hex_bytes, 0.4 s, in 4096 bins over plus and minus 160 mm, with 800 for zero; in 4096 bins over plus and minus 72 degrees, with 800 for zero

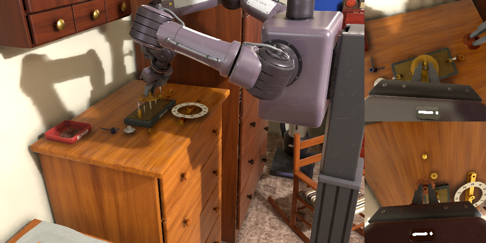R -115 471 1429, 0 100 0, 88 0 -47, 13. L -146 478 1267, -39 84 39, 71 0 71, 15. Base. Camera 574, -2 43 90, 100 4 0

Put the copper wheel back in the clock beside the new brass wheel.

800800800800800800FFF6F7801992800800800FEE800800800
